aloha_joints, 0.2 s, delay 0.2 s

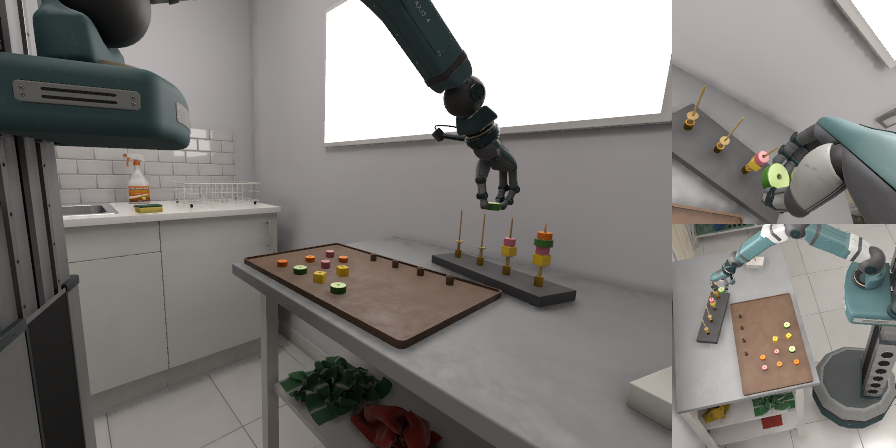R joints 4 58 75 10 0, 762 -32 199, -1 0 -100, 100 -7 -1, 27, tips 15 24 124, 23 67 125, 6 66 126. Torso joints 845. Base. Camera 185 -549 257, 37 92 -16, 93 -37 2
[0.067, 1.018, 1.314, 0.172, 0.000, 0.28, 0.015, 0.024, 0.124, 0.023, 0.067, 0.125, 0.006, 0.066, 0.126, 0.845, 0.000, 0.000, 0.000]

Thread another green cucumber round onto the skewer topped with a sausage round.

[0.060, 1.199, 0.906, 0.388, -0.002, 0.13, 0.015, 0.031, 0.123, 0.024, 0.064, 0.125, 0.006, 0.063, 0.125, 0.845, 0.000, 0.000, 0.001]
